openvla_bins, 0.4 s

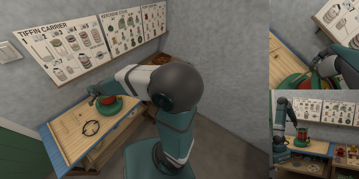R -274 49 659, -15 56 82, -76 -59 27, 0, tips 21 66 111, 20 69 126, 6 44 75. Base. Camera 773, 0 -66 -75

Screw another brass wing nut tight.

124 119 136 128 131 130 0 128 127 129 128 128 128 128 128 128 128 128 128
